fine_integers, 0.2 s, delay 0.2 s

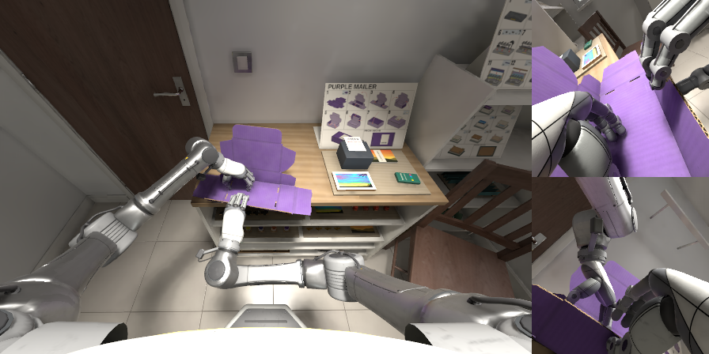R 496 97 884, 85 -16 -50, 49 -10 87, 22, tips 16 34 134, 25 72 135, 6 72 135, -11 73 131. L 601 114 839, 0 -1 -100, -8 100 -1, 59, tips 12 -13 134, 25 -88 135, 6 -88 135, -11 -89 131. Base. Head 0 50. Camera 128 1 1471, 64 0 -77, 0 -100 0
49640,9698,88371,17022,14042,8177,2168,1592,3426,13365,2501,7213,13535,636,7216,13515,-1109,7253,13149,60133,11363,83871,1249,-31377,105,5878,1242,-1321,13431,2500,-8814,13508,644,-8823,13548,-1113,-8903,13103,0,0,0,23,8708

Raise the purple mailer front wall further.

49527,9700,88089,17040,14047,8130,2620,1492,3023,13410,2478,7249,13534,634,7203,13515,-1107,7260,13147,60069,11482,82863,1208,-31295,313,5783,1243,-1499,13386,2498,-8815,13510,648,-8931,13635,-1110,-8923,13105,-6,-1,-1,48,8697
